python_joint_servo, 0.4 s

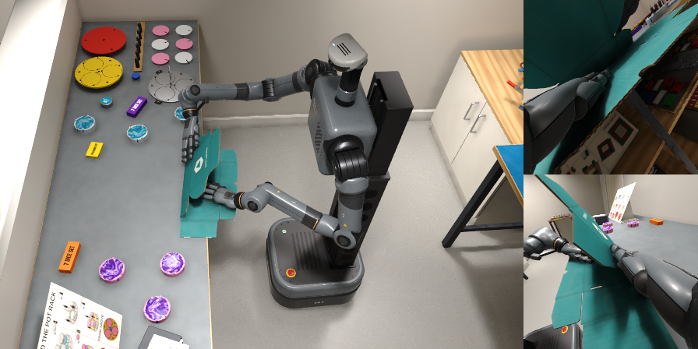R joints 27 34 -11 83 95 -91 -18, 527 -158 889, -55 43 -72, 58 81 5, 28, tips 59 103 74, 33 141 99, 6 153 101, -22 141 101. L joints -11 20 -35 116 -2 -37 14, 489 60 800, 34 -17 -92, -81 44 -38, 29, tips 58 -104 74, 33 -144 94, 6 -155 99, -22 -146 96. Torso joints 657. Base. Camera 523 1170 2408, -11 -61 -79, -99 11 5
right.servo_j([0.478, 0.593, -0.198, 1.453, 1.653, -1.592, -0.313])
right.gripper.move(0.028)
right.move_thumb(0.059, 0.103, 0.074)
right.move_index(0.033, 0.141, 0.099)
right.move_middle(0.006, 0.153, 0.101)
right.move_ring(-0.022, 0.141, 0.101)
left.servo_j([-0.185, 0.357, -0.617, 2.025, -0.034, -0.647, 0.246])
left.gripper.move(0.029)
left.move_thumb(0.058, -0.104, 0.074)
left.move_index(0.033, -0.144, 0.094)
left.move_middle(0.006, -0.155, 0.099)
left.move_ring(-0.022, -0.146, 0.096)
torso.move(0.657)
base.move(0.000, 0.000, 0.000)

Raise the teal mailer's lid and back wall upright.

right.servo_j([0.401, 0.618, -0.226, 1.582, 1.538, -1.506, -0.516])
right.move_thumb(0.059, 0.104, 0.074)
right.move_index(0.033, 0.144, 0.094)
right.move_ring(-0.022, 0.145, 0.097)
left.servo_j([-0.158, 0.369, -0.626, 2.005, 0.005, -0.712, 0.246])
left.gripper.move(0.013)
left.move_index(0.032, -0.135, 0.104)
left.move_middle(0.006, -0.139, 0.115)
left.move_ring(-0.021, -0.139, 0.102)
torso.move(0.656)
base.move(0.000, 0.000, -0.001)
